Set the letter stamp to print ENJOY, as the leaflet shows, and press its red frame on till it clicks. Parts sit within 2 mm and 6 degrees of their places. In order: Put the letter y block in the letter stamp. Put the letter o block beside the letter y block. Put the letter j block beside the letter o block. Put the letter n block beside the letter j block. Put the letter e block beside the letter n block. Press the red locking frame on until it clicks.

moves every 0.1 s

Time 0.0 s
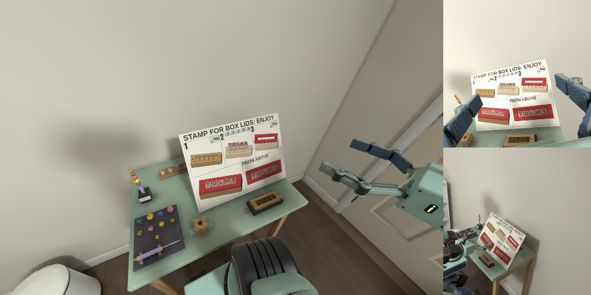C539 R570561317444512582583501556138e542526211

hold
R500498500
R500495500e500495500
R500490500e500490500
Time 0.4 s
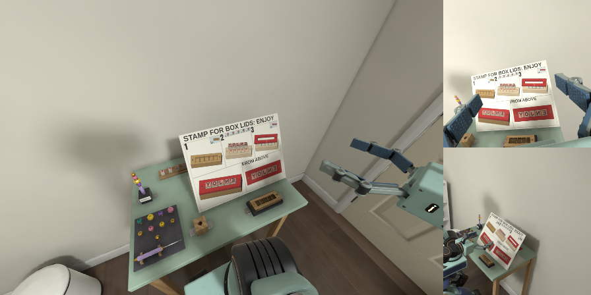C539 R570561317444512582583501556138e542526211

R500486500e501485500
R500481500e500481500
R500477500e499478500
R500473500e498477501
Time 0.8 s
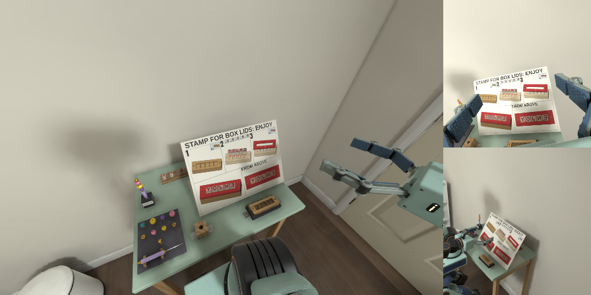C539 R570560317444512582583501556138e542526211

R500475500e499478501
R500480500e500480500
R500481500e501480500
R500480500e501480500
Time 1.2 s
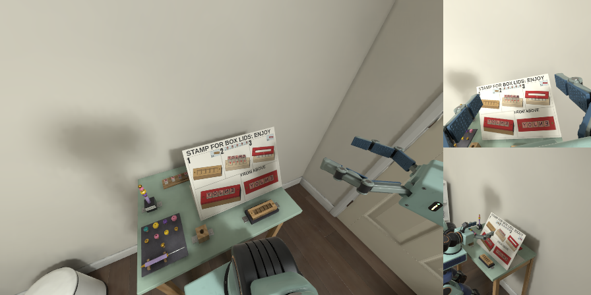C539 R570559317444512582583501557138e541526211

R500479500e500480500
R500480500e500480500
R500481500e501480500
R500480500e501480500
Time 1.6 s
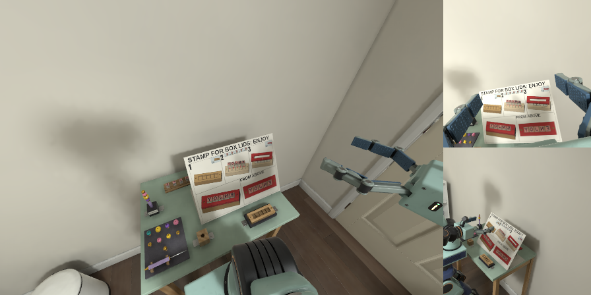C539 R570559317444512582582501557138e541527211

R500480500e501480500
R500480500e500480500
R500481500e501480500
R500480500e501480500
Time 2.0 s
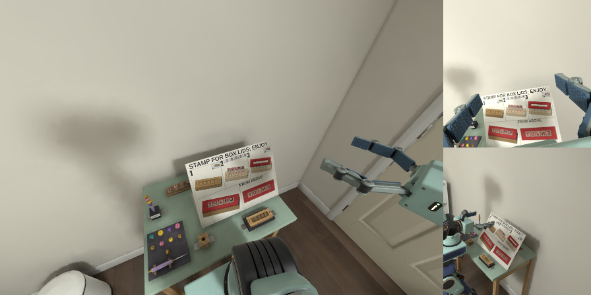C539 R570560317444512582582501557138e541527211

R500479500e500480500
R500479500e500480500
R500481500e501480500
R500481500e501480500
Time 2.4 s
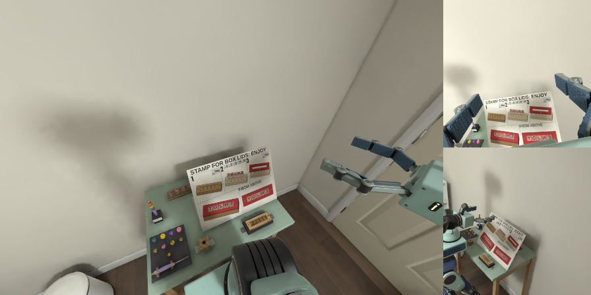C539 R570559317444512582583501556138e541525211

R500479500e500480500
R500479500e500480500
R500480500e500480500
R500482500e501480500
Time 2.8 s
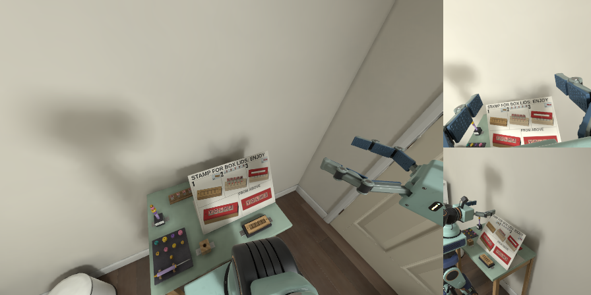C539 R570559317444512582583501556138e541527211

R500486500e503481499
R500491500e503487499
R500496500
hold
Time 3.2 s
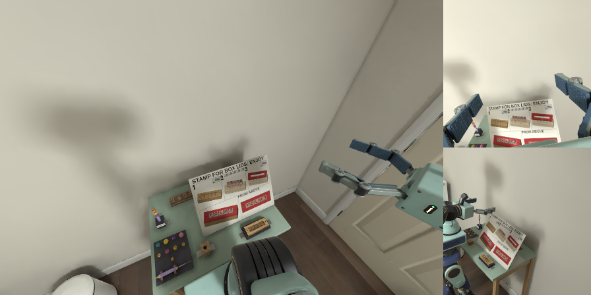C539 R570561317444512582582501557138e542526211

hold
hold
R493504507499496498462
R484510515498492496500
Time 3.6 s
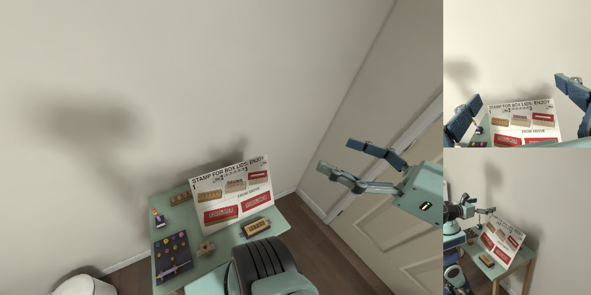C539 R568562319441513579580500560135e543526212

R477516523498488494500
R472520527497485492500
R470523530496484491500
R468524531496483490500
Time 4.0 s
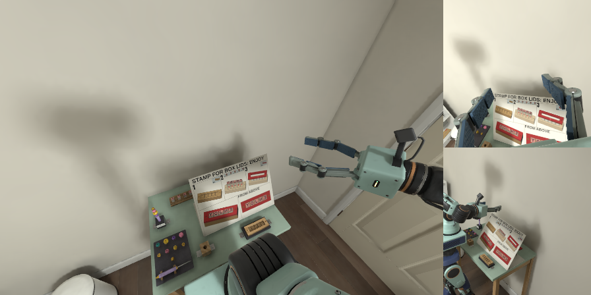C539 R557570329428523566567495574100e554523220

R467524531497483490500
R468523531497483490500
R468523531496483490500
R468524531496484490500
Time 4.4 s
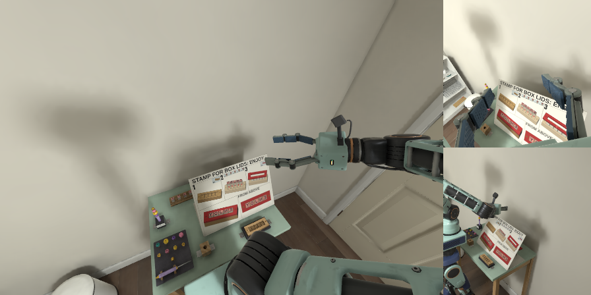C539 R541582343417539540540491591100e566521238

R468524531496484491500
R468523531497484490500
R467524532497483490500
R467524531497484490500
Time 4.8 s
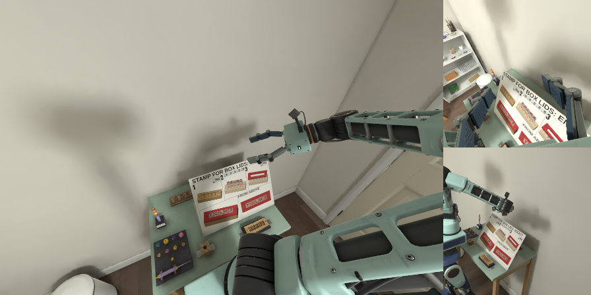C539 R527592357416552515513492599100e575522262

R467524531496484490500
R469523531496484490500
R469523530497484490500
R470522528498485491500
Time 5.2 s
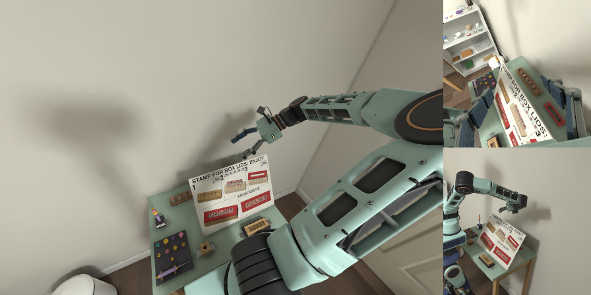C539 R513603369423563492487497599100e577527290

R475518523498488493500
R482513517498491494500
R491507509
R497502503501499499500
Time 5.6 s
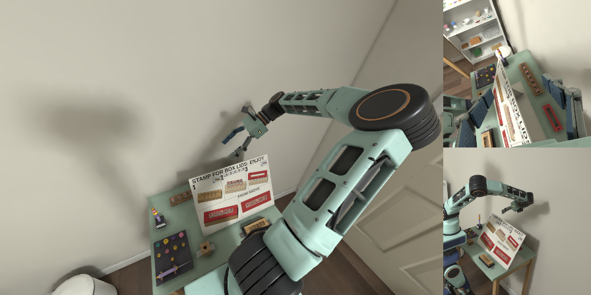C539 R507608375429568481475501597100e574533307

hold
hold
R495505505500500500470
R489511511500499499500
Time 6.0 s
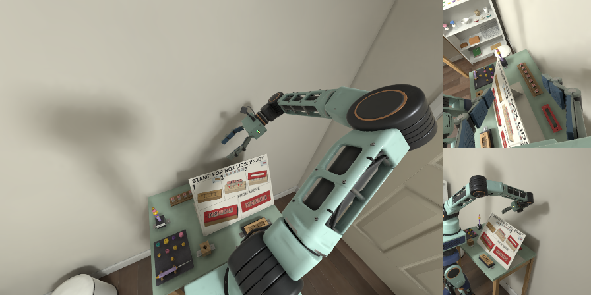C539 R505609377429568482475500597096e573533308

R482520518500497499500
R477526522500497499500
R474533524501497499500
R474537522501497498500
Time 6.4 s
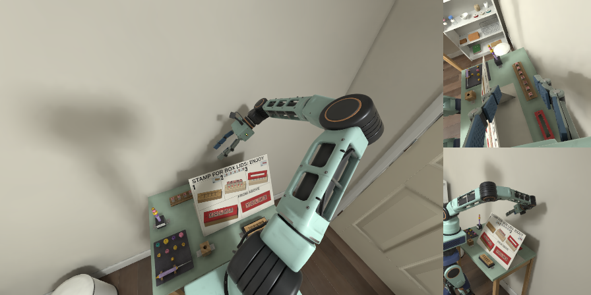C539 R497619385431569478470500596070e570542321

R476542516501496498500
R479546511501496498500
R482549504501497498500
R484550499502497498500
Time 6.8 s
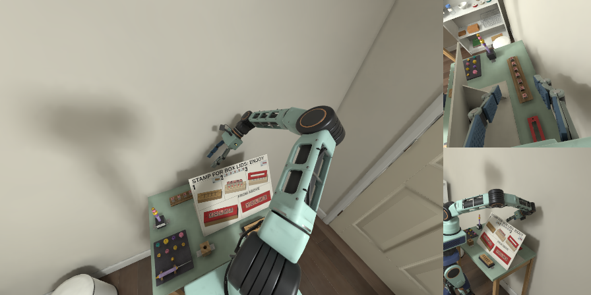C539 R486641390435571474464501593070e565554334

R486551495502497498500
R487550494501497498500e492522516
R488551494501496498500e490525517
R488550496501496498500e489528517
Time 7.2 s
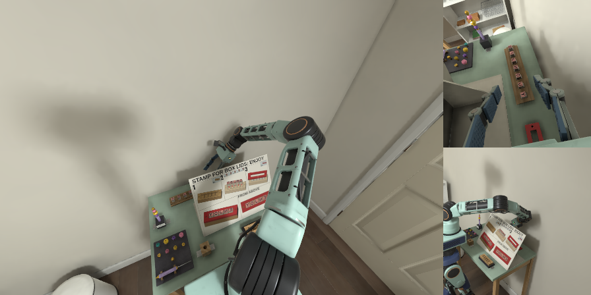C539 R481664387438573471458500591070e562565342

R489546497501497499500e489527515
R491541498501497499500
R495531499
R499522500
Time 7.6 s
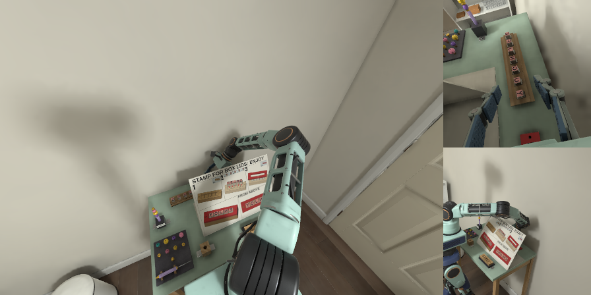C539 R478680386440574469455500589070e558577347

R500511500501500499500
R500504500
hold
hold
hold
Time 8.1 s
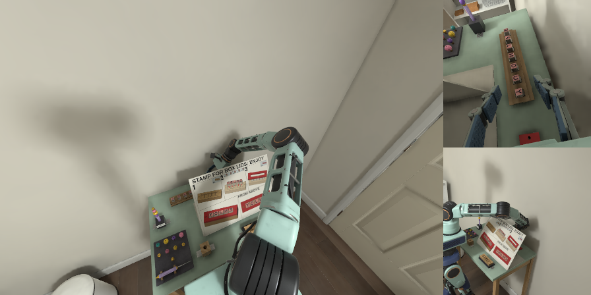C539 R478682386440574470455500589070e557578348

R502505500500500500460
R503510500
R502512500500501500500
R501511500
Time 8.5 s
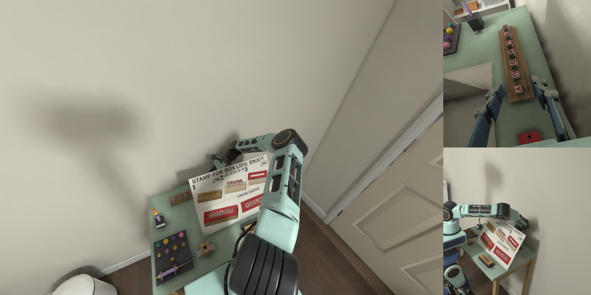C539 R478685386440574470455500589051e557581348

R500507500
hold
hold
R500500500500500500479
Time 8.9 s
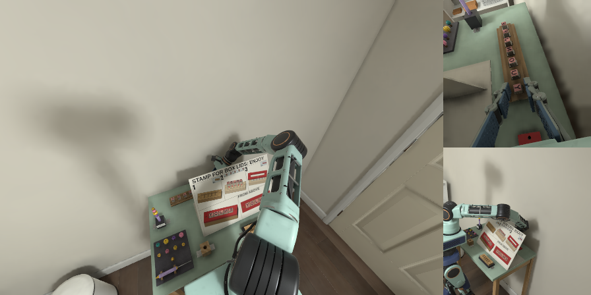C539 R478687387440574470455500590030e557582348

hold
hold
hold
hold
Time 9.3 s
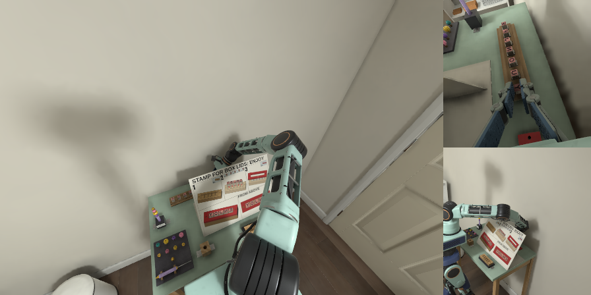C539 R478687387440574470455500590014e557582348

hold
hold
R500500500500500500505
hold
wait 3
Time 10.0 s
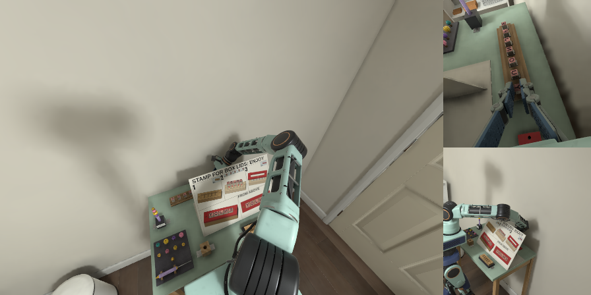C539 R478687387440574470455500590014e557582348

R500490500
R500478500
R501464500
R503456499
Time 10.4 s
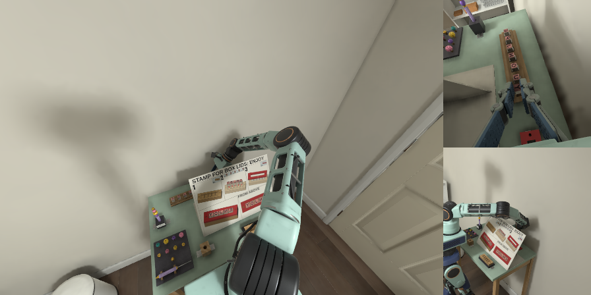C539 R479678387440575471456500590015e558575346

R506449498
R510446497
R512445497
R513446496499500501500
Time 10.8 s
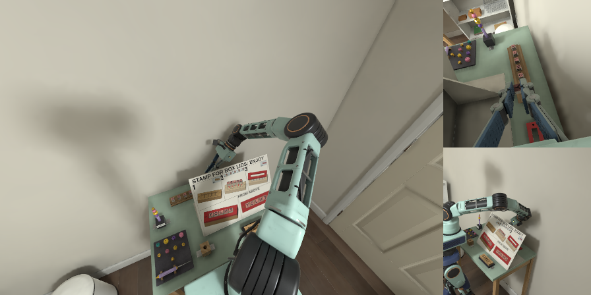C539 R482658386440575471456499590015e562560339

R514446494e505467479
R514447493
R515447491499500500500
R517449488
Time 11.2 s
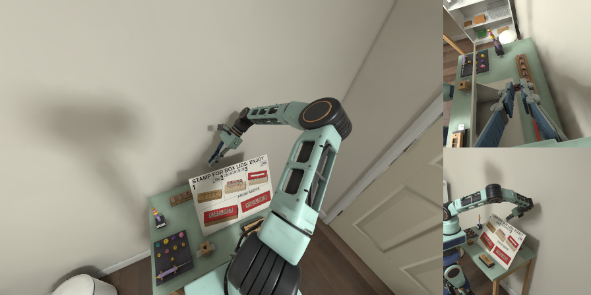C539 R489632383440575471456500590014e564546329

R520451482
R523457476500500501500
R527469469
R531483463499500500500
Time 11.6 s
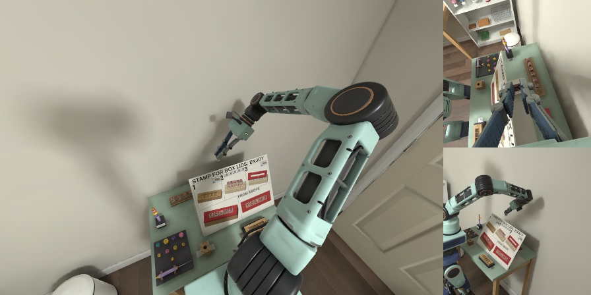C539 R499614373440575472457499590014e568533314

R532502460e510484464
R530519461e511491470
R528531465499500501500
R527537468499500500500
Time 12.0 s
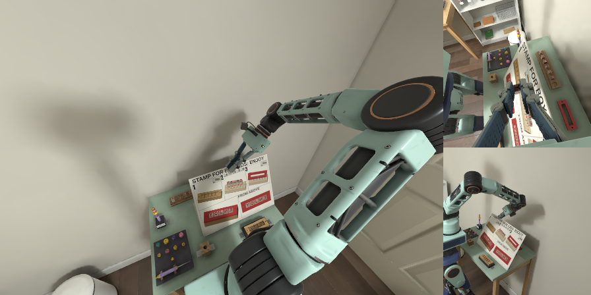C539 R511618358439574472458500591014e574529300

R525541470
R523542471500500499500
R523543473
R523544474
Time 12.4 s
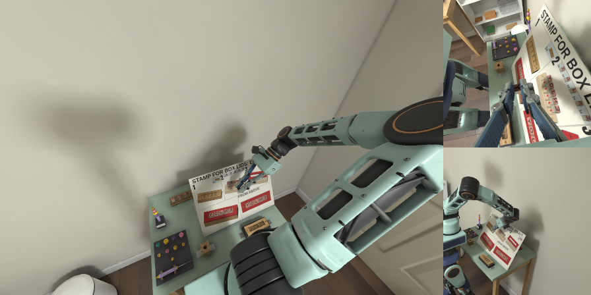C539 R523638343439574472458500591014e582534295

R522545476500501499500
R522546476
R521545476
R521545477
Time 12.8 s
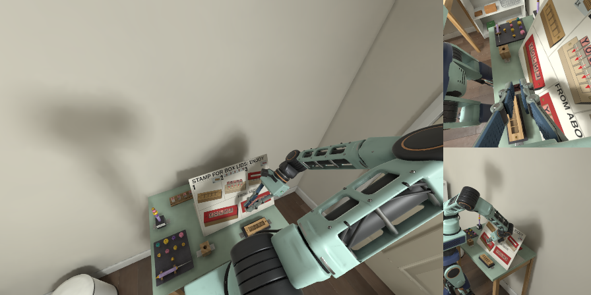C539 R531655334438574472459500591014e591544293

R518544479e522531493
R514541482e525537488
R507532488e517529493
R501523494e508517501
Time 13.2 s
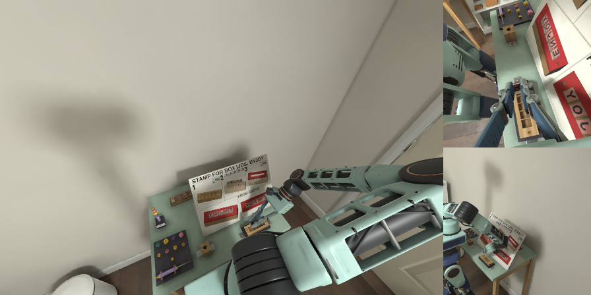C539 R538675325438574473459500591014e601558289

R498512498
hold
hold
hold
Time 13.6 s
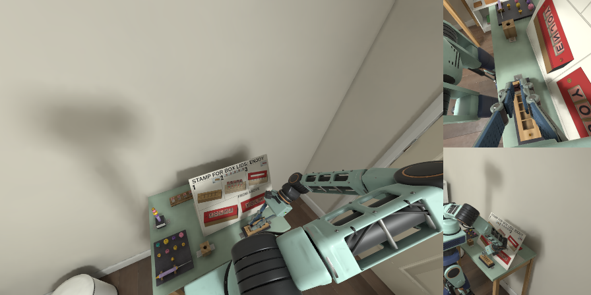C539 R538678325439574472459500591014e601560290

hold
R499503500
R498505500
R498504500
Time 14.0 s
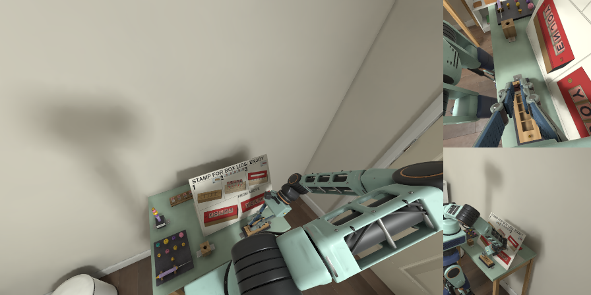C539 R537679324439574473459500591014e602561291

hold
hold
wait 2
R500501500
R500503500
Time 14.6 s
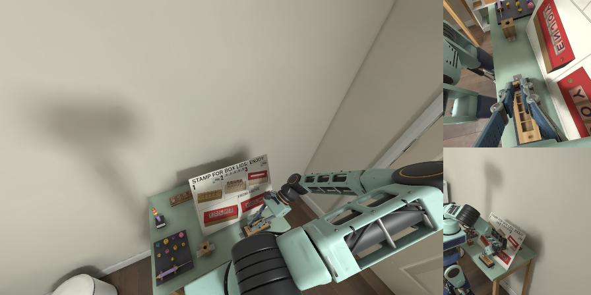C539 R537679324439574473459500591014e602561291

R500505500
R500506500
R500506500
R500505500
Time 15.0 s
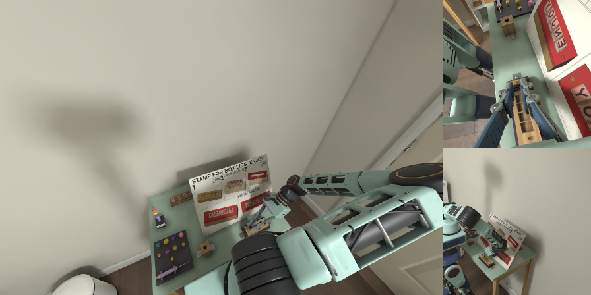C539 R537682324439574472459500591014e602563292

R500505500
hold
hold
R500500500
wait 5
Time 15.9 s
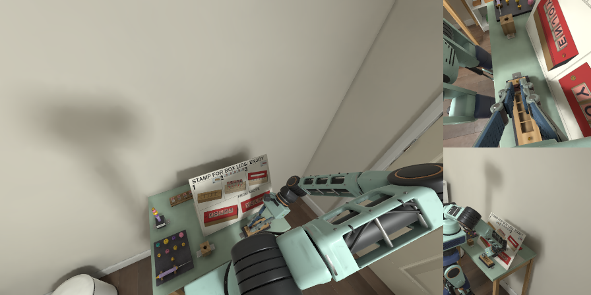C539 R537683324439574473459500591014e602564292

R500500500500500500510
R500500500500500500507
hold
hold
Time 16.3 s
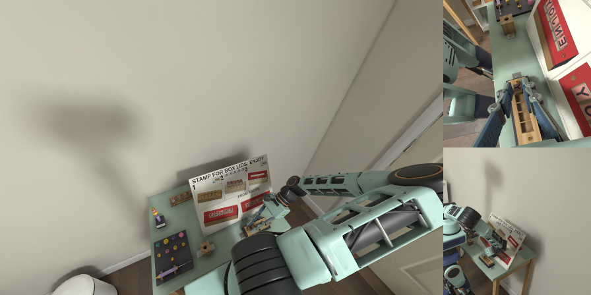C539 R537683324439574473459500591022e602564292

R500495500500500500509
R500486500
R497475503
R492465507
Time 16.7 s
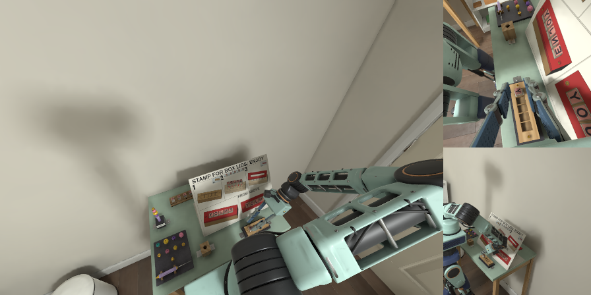C539 R536675325439574473459500591030e601559291

R486459511
R482456515
R479455518
R478455519
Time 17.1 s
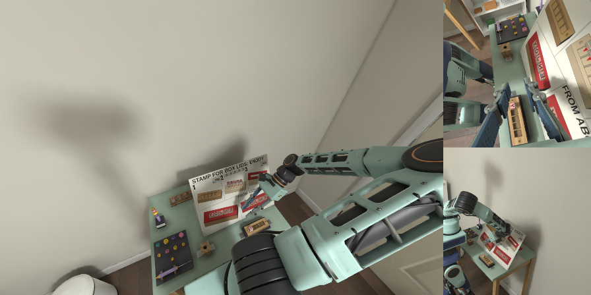C539 R529658331440575473459500591030e594547290

R477455520500499501500
R476455520
R475456522
R475457523
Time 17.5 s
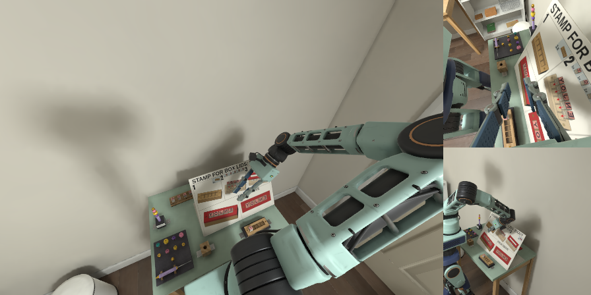C539 R518637341440575472458500591030e587537292

R475459525
R473460527
R472463528
R470465530
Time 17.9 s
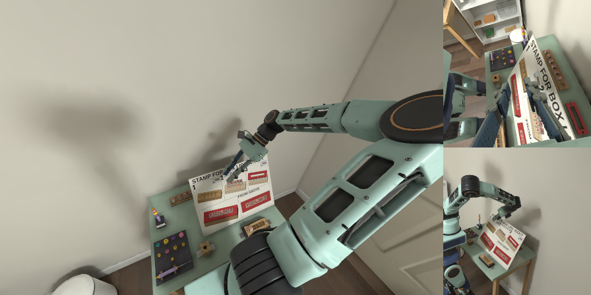C539 R508622350440575472458500591030e579532297

R469470532500499501500
R467477535
R466490536
R465506536
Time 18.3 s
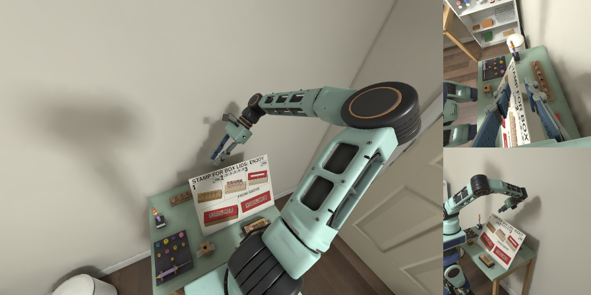C539 R494613365440575471456501590030e571533310

R467520533
R469532529
R473540522
R477545516
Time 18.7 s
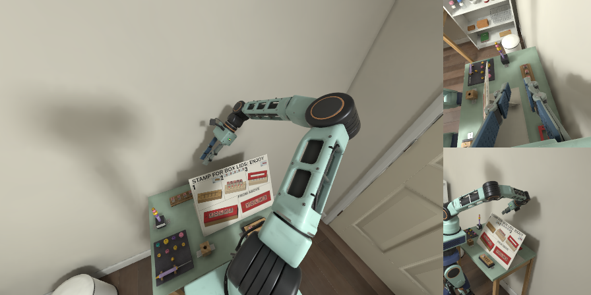C539 R480624377440574470456501590030e565543327

R480549511501500500500
R483550506
R483551502
R484551500
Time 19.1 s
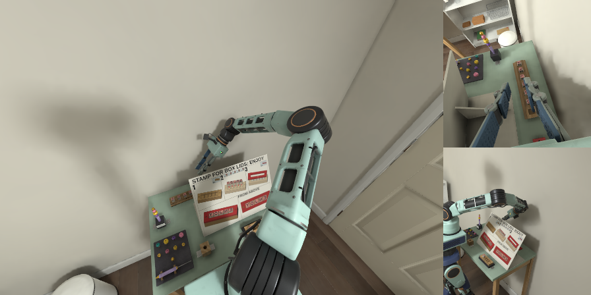C539 R471646380440574470456500590030e561556338

R486552500
R486552499500500500500
R487548499
R489545498
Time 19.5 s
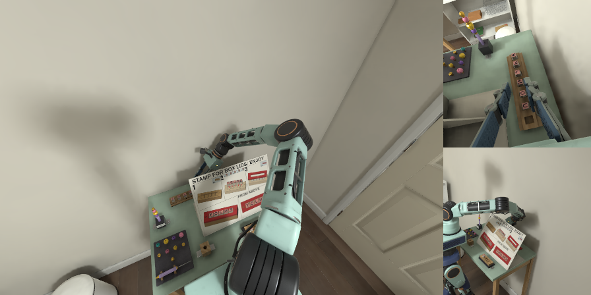C539 R465670379440574469455501589030e557570346

R493538499
R496527500
R500517500
R500507500
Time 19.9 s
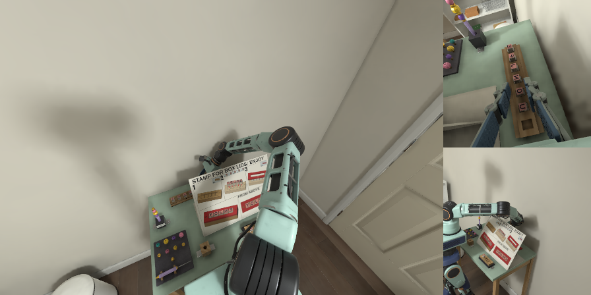C539 R463681379440574470456500590030e555578349

hold
hold
hold
R500506500
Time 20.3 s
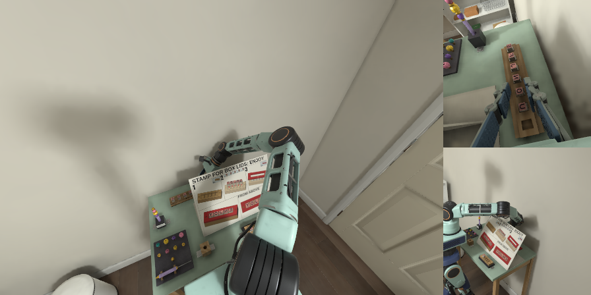C539 R463681379440574470456500590031e555578349

R500512500500499500500
R500514500
R500513499
R501508499
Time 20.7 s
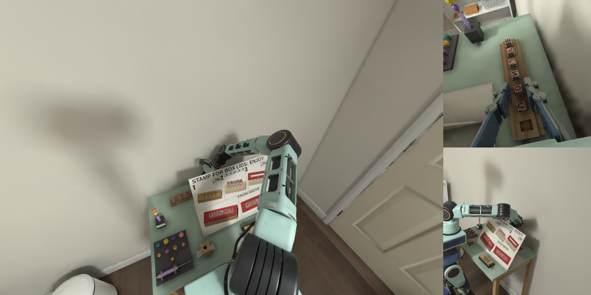C539 R463687379440574469455500589030e554582350

hold
hold
R500500500501500499479
hold
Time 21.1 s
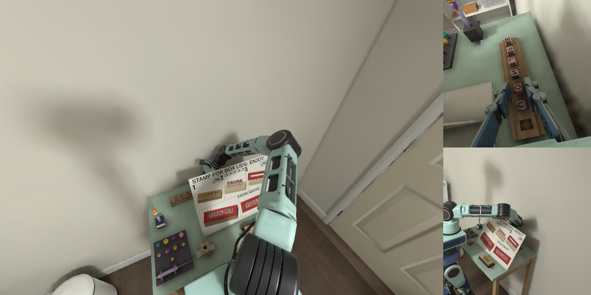C539 R463687379441575470455500589030e554582350

R500500501500500500500
R500500501
hold
hold
